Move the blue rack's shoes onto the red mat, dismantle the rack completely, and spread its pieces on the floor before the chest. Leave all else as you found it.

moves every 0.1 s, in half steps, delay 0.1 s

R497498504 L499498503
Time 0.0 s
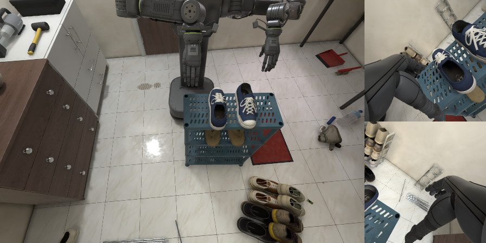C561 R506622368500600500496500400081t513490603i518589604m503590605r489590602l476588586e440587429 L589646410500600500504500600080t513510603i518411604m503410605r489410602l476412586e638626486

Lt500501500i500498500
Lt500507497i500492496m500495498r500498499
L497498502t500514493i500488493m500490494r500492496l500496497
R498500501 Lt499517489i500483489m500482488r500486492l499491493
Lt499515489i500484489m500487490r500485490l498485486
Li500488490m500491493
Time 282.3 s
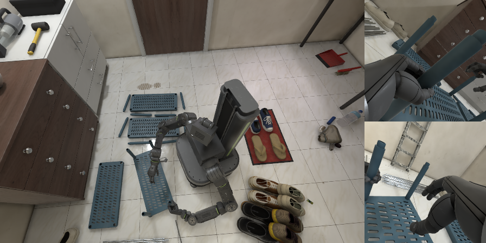C561 R438833307507591459465463414055t513506604i520573605m505573606r491534556l482533550e448827417 L465850270455500589589500545002t512471603i520454605m506458604r492463547l482465542e571831268

R545618441521466518500 Lm498507495
R539624451520466519500
R531626462519466517500
R522624474517466518500 Li495523488m499510494
R512608484514474513500 L501500497
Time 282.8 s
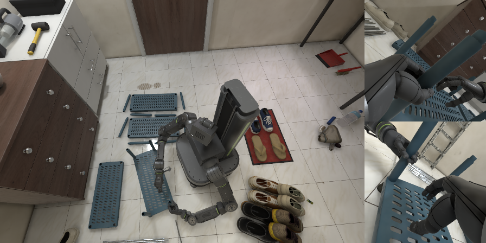C561 R446859296503596474492474404055t513506604i520573605m505573606r491534556l482533550e449829405 L465850270455500589589500545002t512471603i520454605m505458604r491463547l482465542e571831268

R503582494508484509500 L501496497
R501550497 L501486497
R500526500501498502500 L502468499
L500450500
L500444500496498500500
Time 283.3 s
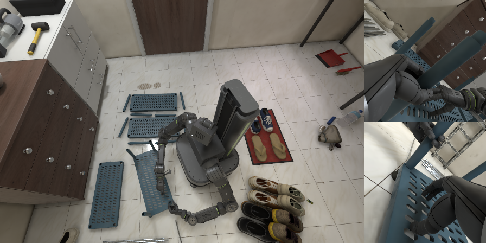C561 R447871295500598479502479402055t513506604i520573605m505573606r491534556l482533550e449829400 L465847270455500589589500545002t510471603i520454605m504459604r491463547l482465542e572830268

L498456501
L500474500t506467484m499511493
Rt499499501
hold
Li495520489m498509494
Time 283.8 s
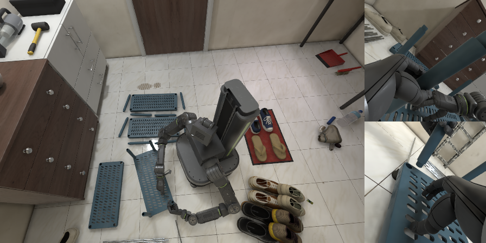C561 R447871295500598480502480402054t513506604i520573605m505573606r491534556l482533550e449829400 L465840270454502589589500546001t507471603i520456604m506458604r491463548l482465542e574827265

Rt499498501
Lt508467484i495519490
hold
L499500498
Rt499497500 Lt509467483i495519490
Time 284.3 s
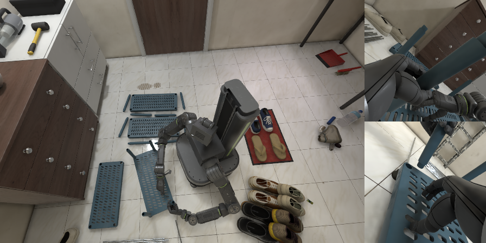C561 R447871295500598480502480402054t513506605i520573605m505573606r491534556l482533550e449829400 L465840270454502589589500546001t508470603i520456604m507458604r491463548l482465542e574827265

hold
hold
R499498503492502493500t498497500 L494500497490488494500t509468485
R498480505486506487500 L489502492478480489500t509471486i496518491m497508494
R499468507480510477500 L478508485467476486500t509472488i496517492m498508495
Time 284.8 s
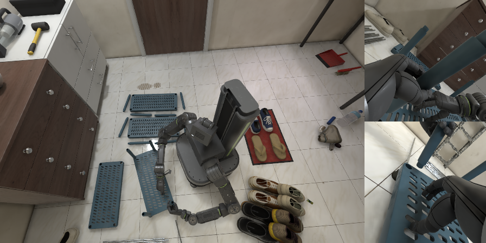C561 R447870295502598479501479402054t512506605i520573605m505573606r491534556l482533550e449829400 L464841269451505587587500549001t509470603i520456604m507458604r491463547l482465542e574827265

R500462509476514470500t500499500 L468516476462478485500t509473488i496517492e495456450
R501464513473514465500t501501500 L457528469458484482500t508474489i497517492m501510494e474452432
R501468518473516465500 L450536464457490481500m498506496e454448422
R503468521475516464500 L445542460456498479500t506475490e437446421
R506470527477516463500 L445544455456504479500i497517492m500508495e424446426
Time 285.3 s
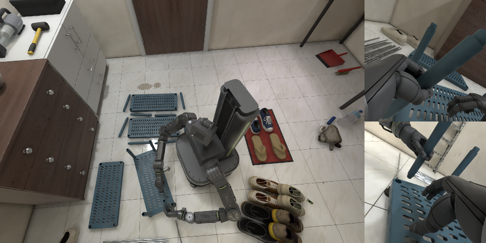C561 R448864296518591464487466407056t512504605i520573605m505573606r491534556l482533550e450831408 L457846264444531576581505558002t511471603i519455605m504458604r492463547l482465542e572819254

R507470533476516461500 L446546452456510479500t506476490m499507495e417450434
R508470539477516460500 L447544450458514478500m499506496
R511472544477514460500 L451542449458518478500
R513472548480514461500 L456540454460522479500m499507496
R514472554480516461500 L460536458463524479500
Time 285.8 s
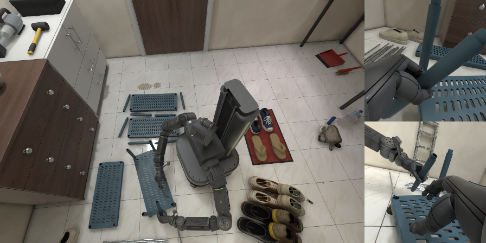C561 R450857303537576446466458416056t512505605i520573605m505573606r491534556l482533550e454832419 L445857254456561566587509549002t511471603i519455605m506458604r492463547l482465542e555811242

R514472561482516460500 L463532463465528478500
R515472567482516460500 L470528467466530480500
R516472574484516459500 L474524471467532482500
R515472581484516459500 L481520474468534484500
R515472588484516459500 L486516478471536484500
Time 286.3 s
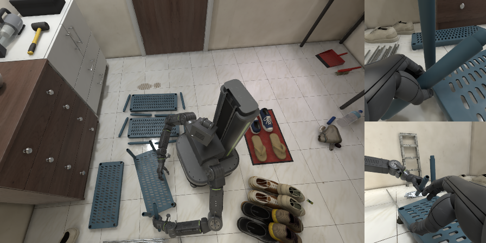C561 R453850317549553431442461428056t512505605i520573605m505573606r491534556l482533550e461831434 L438865245481582553596505526002t511471603i519455605m504458604r492463547l482465542e541812241

R514474598484518459500 L490514483472538486500
R511476609485518458500 L494512485473538488500
R506480618485518458500 L499508487475540489500
R501482625486518459500 L506506490475540489500
R494486632486520462500 L510504494476542490500
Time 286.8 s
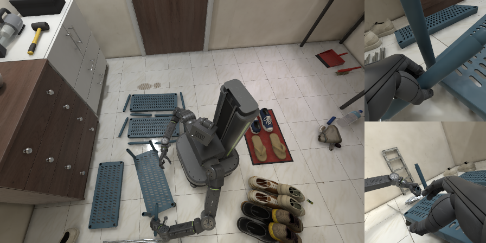C561 R455844339552530420423476441056t512505605i520573605m505573606r491534556l482533550e478828453 L438869241503592538600498497002t511471603i519455605m504458604r492463547l482465542e529812242

R486490634488520466500 L516504496475542493500
R474496634490520469500e597458546 L520502498477544497500
R465500630490520474500e586466530 L521502500480544497500
R454506627489522476500e578482512 L524502502481544499500
R444510621491522480500e570502493 L528504505483544503500
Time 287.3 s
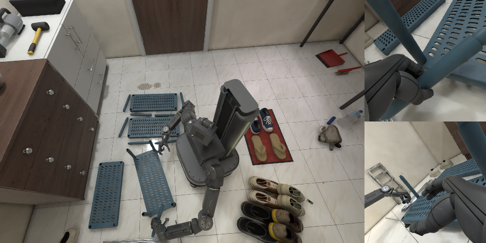C561 R450842367544513411411491455056t512505605i520573605m505573606r491534556l482533550e501820465 L442870240515597519594492467002t511471603i519455605m504458604r492463547l482465542e525810242

R431516614492524482500e552520478 L531506506484546504500
R421522604492528486500e533530470 L532508507485546506500
R410528589491532489500 L532512507489546509500
R404532570493538492500 L531518510490546510500
R413530542495542496500 L530526508493546513500
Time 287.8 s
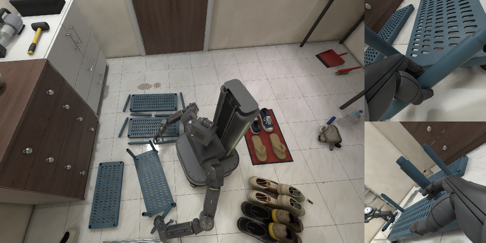C561 R433846389526503403403499474056t512505605i520573605m505573606r491534556l482533550e511823461 L448872241515599503578490438002t511471603i519455605m504458604r492463547l482465542e527809241

R430524514496544500500 L527532508496546514500
R456516479497538502500 L522540506499544514500
R477508451498528501500 L517550506502542515500
R489504428 L511556503502534512500
R495502422500508500500 L507554501500522509500
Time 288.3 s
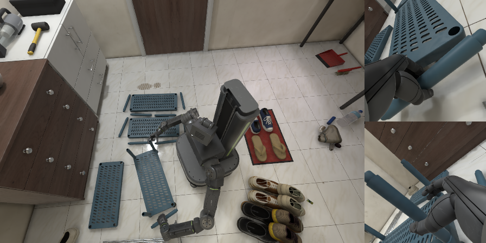C561 R421850389501501400400500499056t512505605i520573605m505573606r491534556l482533550e512831453 L452879242505600498557495418002t511471603i519455605m504458604r492463547l482465542e528813243

R498498444 L504538503500512504500
R499498470
L500506500
R501500497
hold
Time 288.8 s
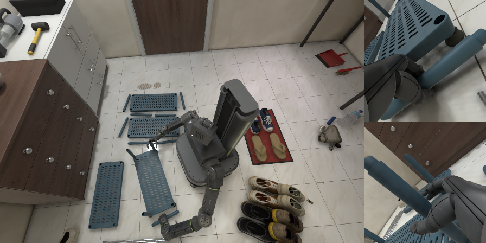C561 R420850378498501400400500502056t512505605i520573605m505573606r491534556l482533550e511835449 L453887242501600498549498413002t511471603i519455605m504458604r492463547l482465542e525816246

L500498500
hold
Rt500501500i500497500m500497500 Lt505482494i498512495m500506496
R503498498t500504500i500495500m500495500 Lt502494499i499504499m500502499
R504498495m500495500 Lt500501500i500499500m500499500
Ri500495500m500495500 L500496500t500501500m500499500
Rt500504500i500495500m500495500 Lt500501500i500499500m500498500
R502500499i500495500m500494500 Lt500501500i500499500m500498500
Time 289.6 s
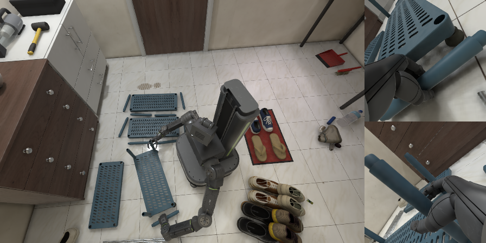C561 R421850378498501400400500502047t512508605i520568605m505568606r491534556l482533550e511835448 L453887242501600498549498413006t511474604i519453605m504457604r492463547l482465542e525816246

Rt500504500i500495500m500494500 L500496500t501505500i500493500m500492500r500501501l500500501
Rt500504500i500495500m500494500 Lt502512500i500485499m500482500r500500503l500501503
Rt500504500i500495500m500494500 L500494500t502515500i500483499m501480500r500501504l501503504
Rt500505500i500495500m500494500 L500482500t501510500i500489500m501487501r500502506l500501504
Rt500505500i500495500m500494500 L500464500t500504501e514480483
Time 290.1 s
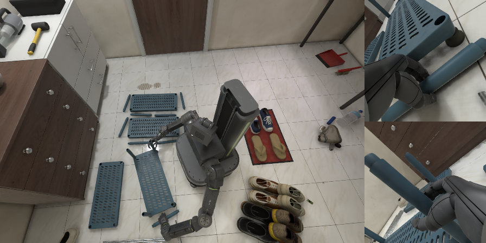C561 R421850378498501400400500502034t512513605i520560605m505559606r491534555l482533550e511835448 L453886242501600498549498413031t512484604i519440605m504441604r492464550l482466545e525816246

Rt500505500i500495500m500494500 L498430501500496504500t500499501r500500502l500500501
Rt500505500i500495500m500494500 L495402507502492508500t500498500r500500502l500500501
Rt500506500i500495500m500494500 L483394535506486510500l501500501
Rt500506500i500495500m500494500 L470406565507484512500
Rt500506500i500494500m500494500 L460434596509486511500i501500500l500500501
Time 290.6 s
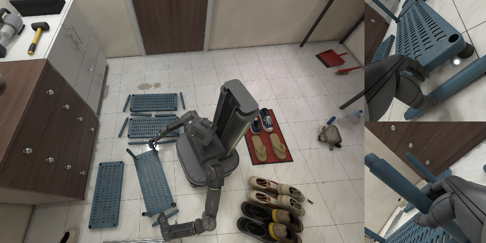C561 R421850378498501400400500502019t513520605i520553605m505550606r491534555l482533550e511835448 L452872244498600498552500415038t512486605i519435605m505436605r492466555l482467548e531810241

Rt500506500i500494500m500494500 L454458615508490509500l500500501
Rt500506500i499500500m500499499 L454478627507494508500l500500501
Rt501515495i498493497m499493496r501500499l500500499 L457490632506496506500l500500501e469522518
Rt503528488i497486494m499487492r500500498l501500498 L458496634505498504500
R500498500500502500500t505536479i496480490m498482488r500500498 L459500635505500504500
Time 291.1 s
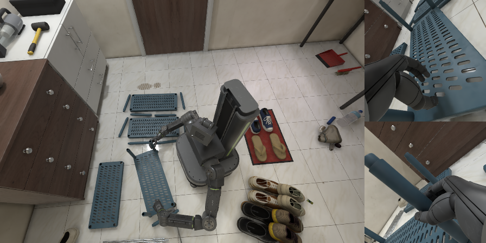C561 R421850378498501400400500502010t513526605i520550606m505546606r491534555l482533550e511835448 L443863267492600502558507419038t512486604i520435605m505436605r492466555l482467549e530811242

Rt505534481i496482491r500500498l501500498 L459502635505500504500
Ri496483492m502484490r500500498l501500498 L461502634506500503500
Rt504533482m499486491r500501498 L463504635
Ri495485493m499487492l500500498 L463504635504502503500
L464506637504502503500
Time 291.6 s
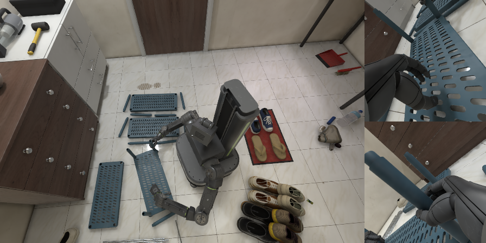C561 R421850378497501400400500503002t514529603i520546604m505542604r491536551l483533547e512835448 L434864296490599505558510420038t512486604i520435605m505436605r492466555l482467549e519818249

Rt504532483r500500498l500500498 L465506634504504503500
Rt504531483i501483492 L465508634505504502500
L465508634504504500500
L465510634504506500500
L469514629506506499500
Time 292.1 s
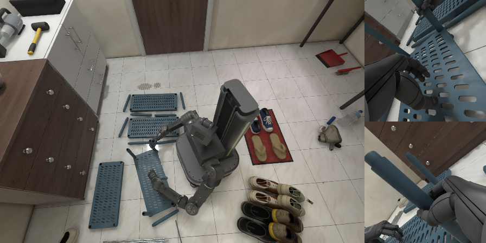C561 R421850377497501400400499503001t512530603i517546604m505542604r491538549l482533544e512835448 L426866325490599509556513418038t512486604i520435605m505436605r492466555l482467549e505825264

L476526601506508499500
L484536566504506500500
R500486500 L491534533503504501500
R500472500e493486520 L498526513
R500454500 L500516504
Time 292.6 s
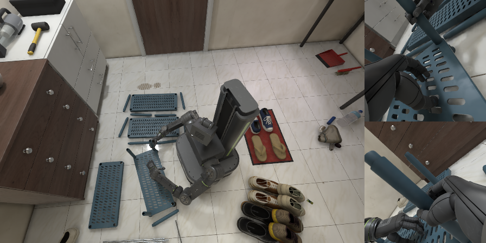C561 R421850378497501400400500503001t512530603i518546604m505542604r491538548l482533544e512835449 L421871345492599512553515416038t512486604i520435605m505436605r492466555l482467549e497829278

R502446499t503530484i499484493r500499499l500501499 L501514502
R501456497506496503500 L502502499
R499464498514494508500 L503492498t501498501
R499476498514496508500i500482492r500499499l500501499 L501488497503500501500t501498501
Lt501498501
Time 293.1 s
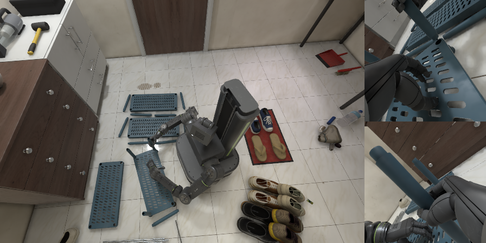C561 R421842378498503400400499502000t513531602i515547604m505541603r491537548l482534543e508829456 L421871345492599512553514416039t512487604i520435605m505436605r492466555l482467549e496828279

Lt500499500
Rt502529485i498485493l500501500
L502498499t500501499
Lt500501500
R496498497507496505500t502526487m499489494 L503490496504496495500t500506500i500495500m500495500
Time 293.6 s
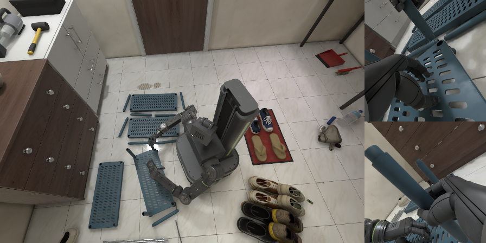C561 R421840377499508400400496501000t512531602i518546604m505541603r491537547l482535543e507827458 L421870345492599513553515416037t513485605i520435605m505436605r492466555l482467549e496828278

R492500493520492512500t501524488i499486494m499490494 L506474490513490486500t500509500i500492500m500491500
R486502487532488516500t501523490i500487495m499491495 L513464479521482479500
R483506482538484518500t501522491 L523464467526478476500
R478512478540482519500t501521491 L532470455527476475500
R473518476542480518500i498491497 L539476444530474476500e552504450
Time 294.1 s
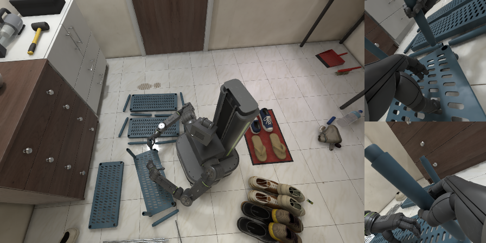C561 R419841375504523403401488493000t511531602i519545604m507542604r491536547l481535543e499823463 L423865342500598522561518423054t513494604i520428605m505427605r492466555l482467549e499828275

R469524474542480518500t503522491i498494498 L542480433530474476500
R465526474539478517500 L544484423531472478500
R461530476539476517500t503521492i498492497 L546488415530472481500
R460532477539474517500e392444487 L545490408530472481500
R457534481538474515500t504520492e405458478 L544492402531472482500
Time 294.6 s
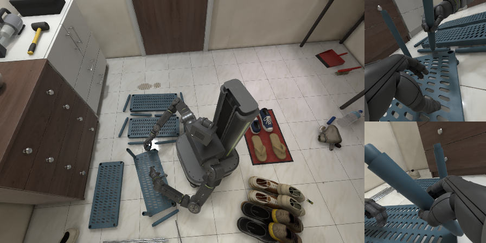C561 R412847370514550415406481473000t510531602i521545604m507542604r491536547l481535543e476811466 L432861329509590544578521441055t513495604i520428605m505427605r492466555l482467549e513829264

R457536485538472515500i498491496 L541494397531472482500
R457534489536470514500 L538494392531470485500
R458532494536468514500 L535496386531470485500
R461530499533466514500 L531496384531470485500
R463528504530464513500t504520491i497493497m497490494 L527496381532468487500
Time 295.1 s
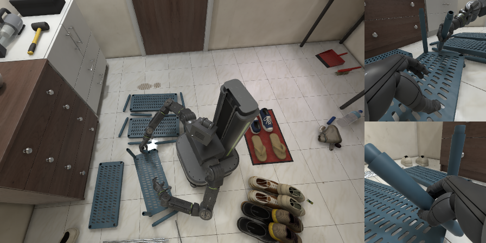C561 R404856367524573435416481448000t511531603i521544604m507542604r491536547l481535543e461808460 L441859308507576564591522464055t513495604i520428605m505427605r492466555l482467549e530828255

R469526510528462514500 L522494380530468488500
R472524516525462516500 L517494378531468490500
R476520523522460515500t504519492i498490496 L510494380531468490500
R479518528522460515500 L506494380531468490500
R481516531520458516500 L500492381530468492500
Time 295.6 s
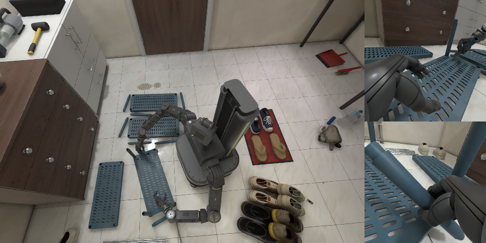C561 R398862370529585457434486427000t511532602i519546604m506542604r491536547l481535543e454811452 L445857285498561579598519488055t513495604i520428605m505427605r492466555l482467549e541826252

R485516534519458517500 L494490382531468494500
R491518537516458516500 L487490386531468494500
R494518538514458517500 L482490391532468496500e475496496
R495520537513458518500 L475488397532468496500e464496497
R498522538513456520500 L469488403533468498500
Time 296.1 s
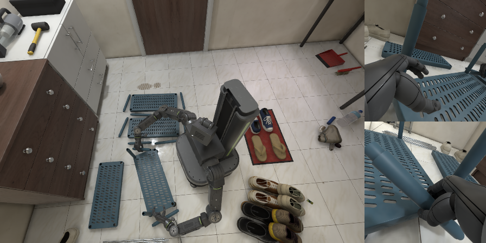C561 R394866378528594480464491407000t512532602i520546604m506542604r491536547l481535543e449811447 L443854258479540589598512518055t513495604i520428605m505427605r492466555l482467549e540825251

R501524534512456521500 L461486414532468500500
R503528530510458522500 L455486429533470502500
R504534528508458523500 L451488449534472504500
R504538523508458523500 L448490472535474505500
R505544520507458524500 L446494503533478506500
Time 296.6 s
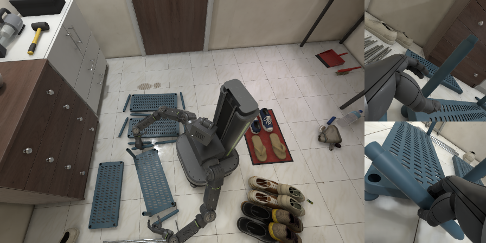C561 R394872386517598495496495400000t512532602i520546604m506542604r491536547l481535543e448812444 L435851240459517590591505541055t513495604i520428605m505427605r492466555l482467549e530825253

R503548514505460525500 L448498534525484507500
R503552510504466523500 L452498557516490505500
R503554505504476516500 L454498569
R502546503503486510500 L463498560
R503528501t505519493 L478500538
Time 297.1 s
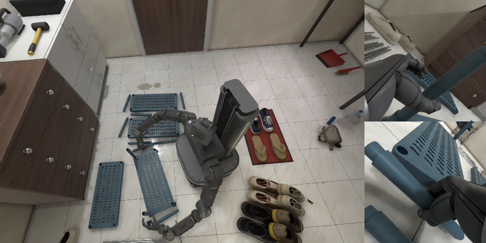C561 R394883389501600501523501403000t512532602i520546604m506542604r491536547l481535543e448815441 L424850246449500586586500551055t513495604i520428605m505427605r492466555l482467549e525830259

hold
hold
hold
L500498500
Rt502515494i498492497m498492496 Lt500496500i500504500m500503500l501501501
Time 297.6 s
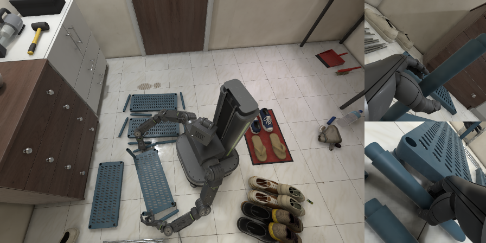C561 R394887389500600502526502403000t513532603i520546604m506542604r491536547l481535543e448816439 L421850251449500586586500551055t513495604i520428605m505427605r492466555l482467549e524832261

Rt501505498i499497499m499497498 L502498503t500494500i500506500m500505500
Rt500499500i500501500m501500500 L504498507t500494500e511500496
Rt500499500m501501500e496494500 L504498507t500495500i500505500m500505500
R500496500t500499500i500502500m501502500 L503498505t500496500i500505500m500505500
Rt500499500i500502500m500502500 Lt500496500i500505500m500505500
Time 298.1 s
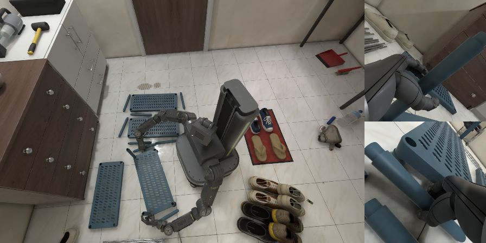C561 R394887389500600502525502403004t513529603i520548604m506543604r491536547l481535543e448816439 L421850252449500586586500551042t513488604i520434605m505433605r492466555l482468550e525832261

R500496500t500494500i500506500m501508499r500499501l500500501 Lt500496500i500505500m500505500
R500496500t500486501i501513501m501519500r500499504 Lt500496500i500505500m500505500
R500494500t500484501i500514501m499519501r500499503l501498504 Lt500496500i500505500m500505500
R500480500t500489501i500511501r500499506l501498505 Lt500496500i500505500m500505500
R500462500498500501500r500500503 Lt500496500i500505500m500505500
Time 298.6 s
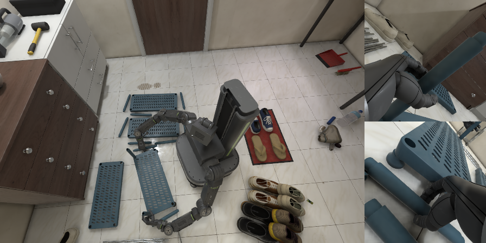C561 R394886389500600502525502403028t513518604i520559605m507559604r491535550l481535544e447815440 L421850252449500586586500551030t513483604i520441605m505440605r492466555l482468550e526831261

R502430495492506498500t500500501r500501503 Lt500496500i500505500m500505500
R506406485485512494500t500501500r500500502l500500501 Lt500496500i500505500m500505500
R516400459479522491500l500500501 Lt500496500i500505500m501505500
R527412430475526489500l500500501 Lt500496500i500505500m501505500
R537434402475526489500l500500501 Lt500496500i500505500m500505500
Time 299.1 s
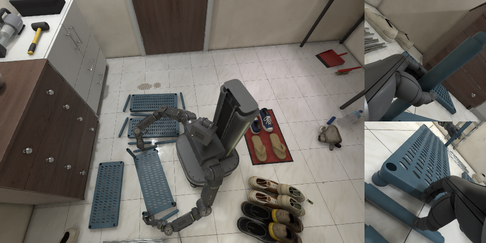C561 R396870385502600494517493402038t513514604i520564606m506564605r492535554l482533549e449811446 L421850252449500586586500551016t513477605i520449605m505448605r492466555l482468550e526831261

R542452382479524491500r500499501e503510496 Lt500495500i500505500m500506500
R543470373482522492500e495518480 Lt499500500i499500500m500506500
R543482368484520493500l501500501 Lm500506500
R542492366485518494500 Lt500492498i498506498m500503498
R540496363489516497500 Lt502477492i498513496m499508495r500500499l500500498
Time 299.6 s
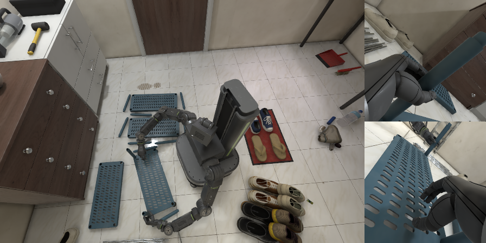C561 R404862359506598480500480402038t513514604i520564606m506564605r492534556l482533550e449813445 L421850252449500586586500551011t512477605i520450606m506455606r492466555l482468550e526832261

R539500361490514499500 Lt504465484i497519492m498513491r500500498
R536502360493512499500 Lt505463481i496520491m498515490r500500498l501500498
R535504361493512499500 L500498500500498500500t505465481r500500498l501500498
R532506361494512501500 Li499518491m497513492r500500498
R530508362496512500500 Lr500500498l500500498
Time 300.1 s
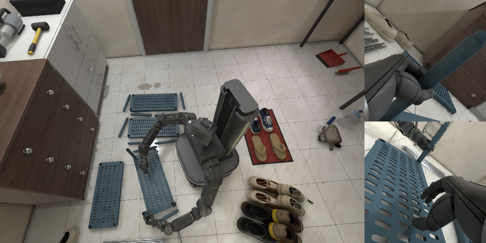C561 R412863330506596474490475404038t513514604i520564606m506564605r492534556l482533550e446820430 L421850252449500586586500551003t513472604i519454605m506457604r492465552l483468547e526832261

R529508360497510502500 Lr500500498l500500498
R526508359499510503500
R525510357501510506500 Lt504467482i496517492r500499498l500499498
R521512358505508509500
R520518365508508509500
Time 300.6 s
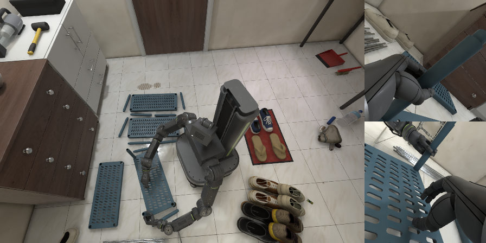C561 R417865301503596473483474405038t513514604i520564606m506564605r492534556l482533550e445826406 L421850252448500586586500552002t513471603i520454605m506458603r492464549l482467545e526832261

R515528395510506510500
R509538435510504510500 L500494500
R505536468 L500484500
R502526487 L500470500
L500454500t504468483r500501499l500499499
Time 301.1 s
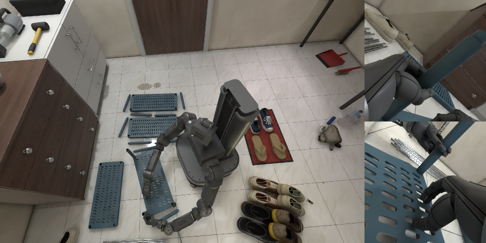C561 R419871284497598479482479404038t513513604i520564606m506564605r492534556l482533550e448826385 L421849252448500585585499552002t512470603i519454605m506458604r492463548l482467544e526832260

L500442500498500501500
R502500499 L498454501491502496500
R502488499 L498462501485504490500
R502486499t500500501 L498474501486504492500
R500486500
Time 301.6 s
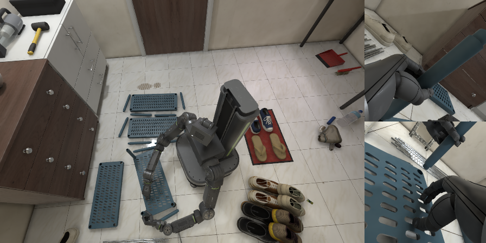C561 R419871284497598480482480404038t512514604i520564606m506565605r492534556l482533550e448825384 L421840252449506586586500551002t512470603i519454605m506458604r492463548l482466543e530829256

hold
hold
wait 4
L499496503
hold
hold
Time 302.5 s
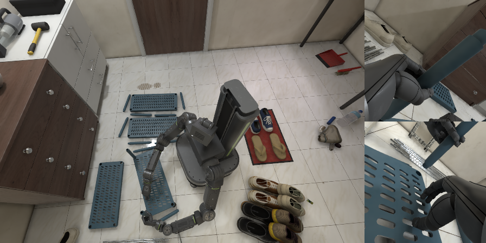C561 R419869284496598480482479404038t512514605i520564606m506565605r492534556l482533550e448825385 L421839252450509586586500550002t512470603i519454605m506458604r492463548l482466543e531827254

hold
R498488513491508489500t500498500i500503500m500502500 L492496502486504492500t505469484i497517492r500500499l500499499
R497478527485514477500t500492500i500508500m500508500 L483498507472508483500t504472486i497515493m498511493
R495472549479518466500i500508500m500508500 L475500509460510479500t504473488i498515494m498510494
R495472565477520463500i500506500e500516578 L470508512456510479500t504474488i497513495
R493474586476520461500e504518597 L464516513456508479500t504475489i495508498
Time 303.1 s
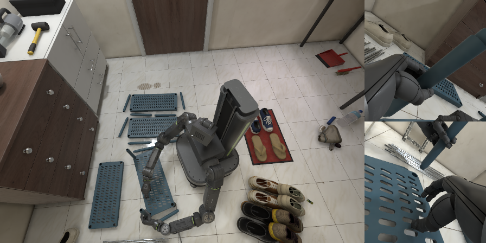C561 R419867287505596473473475407049t512509605i520570606m506570605r492534556l482533550e448827390 L418840253454523586588499547001t512471603i523456604m506457604r492463547l482465542e529823250

R491476602477520463500 L460524518455506482500i494507497
R488478617476520461500 L458532519455506482500t505477490i496512495
R484480626477520463500 L457536522454506483500e449466492
R481480634476520461500 L456540524454504483500t504478491
R479482638475520464500 L456544527452504483500t504478491
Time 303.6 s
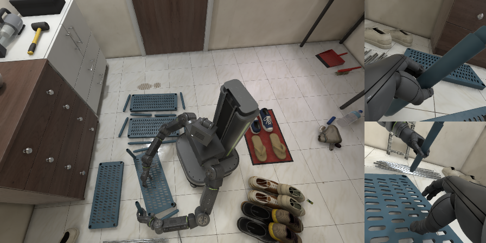C561 R418861308525586455452470417054t512506605i520573606m506573605r492534556l482533550e451831413 L410847257465555576591501542002t512470603i521454605m507457604r492463547l482465542e520815247

R475484640475520464500 L457550529454502483500
R471486640475522464500 L457554529454502483500
R465486641475522464500 L458556528453500485500
R461486639475522464500 L460556527453500485500
R454488634473522465500 L465558527453500485500
